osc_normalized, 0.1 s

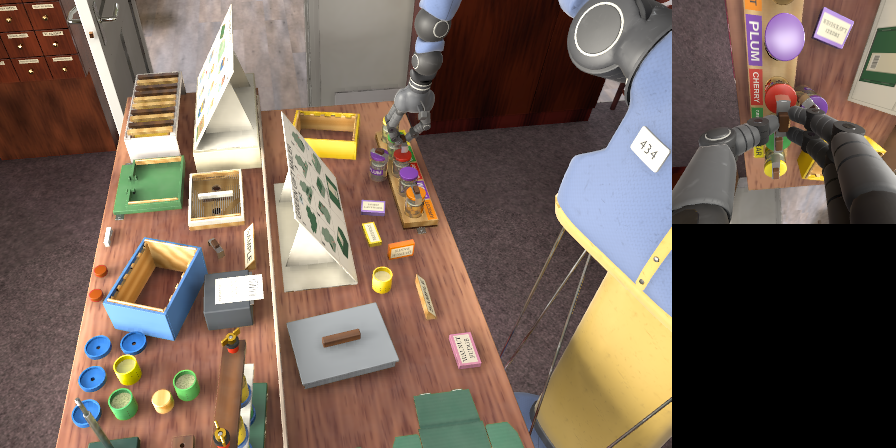R 98 -784 939, 9 -14 -99, 95 -27 13, 9, tips 0 -17 176, 15 14 177, -15 14 178. Base. Camera 838 366 1956, -29 -64 -72, -91 41 0

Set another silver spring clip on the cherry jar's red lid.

[0.008, 0.034, -0.036, 0.000, 0.000, 0.000, 1.00, 0.000, 0.000, 0.000, 0.000, 0.000, 0.000, 0.000, 0.000, 0.000, 0.000, 0.000, 0.000]
